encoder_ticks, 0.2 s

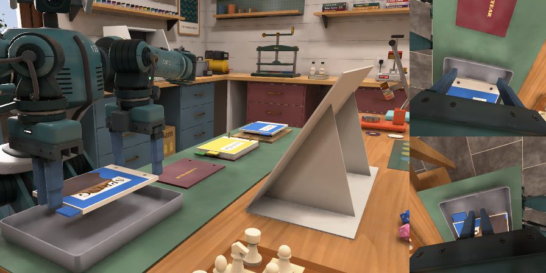R joints 99 66 -95 107 94 -93 -48, 433 -325 77, 0 -2 -100, -100 2 0, 14. L joints 90 -12 -83 65 86 -98 -15, 438 -133 76, 0 4 -100, 100 -2 0, 90. Torso joints 258. Base. Camera 880 -622 291, -49 84 -23, 86 51 1
3176,2794,962,3263,3116,995,1505,14,3068,1913,1101,2787,3031,933,1882,90,258,0,0,2048

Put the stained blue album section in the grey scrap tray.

3173,2798,966,3261,3126,1002,1497,14,3067,1899,1106,2775,3027,949,1886,90,258,0,0,2048
